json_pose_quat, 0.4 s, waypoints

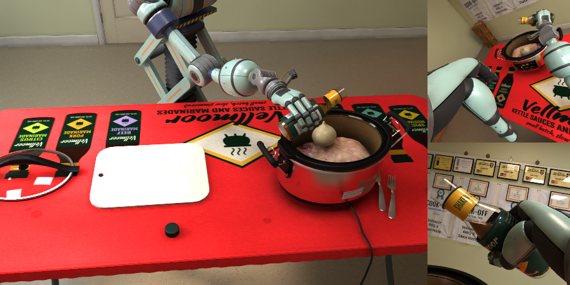R 848 -368 301, 80 -13 -59, 43 -55 71, 30, tips 16 22 122, 20 71 123, 4 63 125, -13 70 121. L 382 -48 515, 0 0 -100, -100 0 0, 96, tips 15 12 123, 21 -106 124, 4 -106 125, -13 -107 122. Camera 1198 -1227 956, -48 61 -63, 77 64 2
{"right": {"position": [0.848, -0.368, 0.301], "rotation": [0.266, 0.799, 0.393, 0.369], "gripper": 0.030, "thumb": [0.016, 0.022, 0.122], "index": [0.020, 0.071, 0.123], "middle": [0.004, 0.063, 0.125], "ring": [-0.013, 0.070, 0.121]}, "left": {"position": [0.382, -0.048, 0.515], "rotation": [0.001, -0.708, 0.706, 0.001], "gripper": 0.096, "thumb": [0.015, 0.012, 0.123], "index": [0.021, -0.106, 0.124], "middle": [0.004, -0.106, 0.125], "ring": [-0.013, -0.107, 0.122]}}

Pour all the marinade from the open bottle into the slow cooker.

{"right": {"position": [0.845, -0.371, 0.291], "rotation": [0.321, 0.787, 0.434, 0.299], "gripper": 0.015, "thumb": [0.019, 0.057, 0.111], "index": [0.020, 0.051, 0.119], "middle": [0.005, 0.053, 0.121], "ring": [-0.013, 0.065, 0.120]}, "left": {"position": [0.381, -0.048, 0.515], "rotation": [0.001, -0.708, 0.706, 0.000]}}
